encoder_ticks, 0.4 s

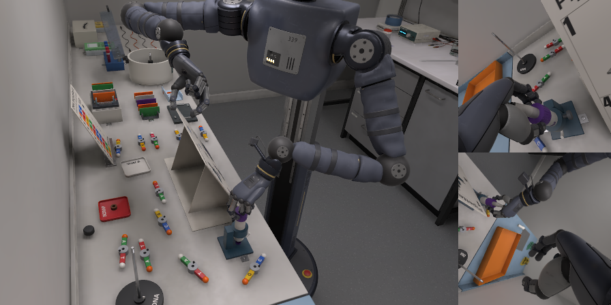R joints 80 61 -76 132 83 -42 -69, 462 -83 447, 77 28 -58, -46 87 -20, 37, tips 15 20 124, 24 72 126, 6 73 125, -10 40 66, -22 39 60. L joints 13 34 -52 120 7 -71 41, 406 88 147, 0 1 -100, -94 34 0, 28, tips 14 -25 124, 25 -68 125, 6 -67 125, -10 -41 61, -21 -40 56. Torso joints 903. Base. Camera 1081 496 902, -68 -47 -57, -60 80 6
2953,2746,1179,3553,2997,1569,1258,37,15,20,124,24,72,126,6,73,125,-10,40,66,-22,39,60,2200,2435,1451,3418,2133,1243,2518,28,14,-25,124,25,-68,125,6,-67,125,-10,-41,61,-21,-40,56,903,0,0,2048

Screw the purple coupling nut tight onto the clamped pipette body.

2952,2748,1179,3555,2997,1569,1259,37,15,20,124,24,73,126,6,72,125,-10,40,67,-22,39,60,2426,2563,1298,3315,2683,1492,1908,13,18,-57,112,21,-50,119,5,-52,118,-10,-42,58,-21,-41,53,903,0,0,2048
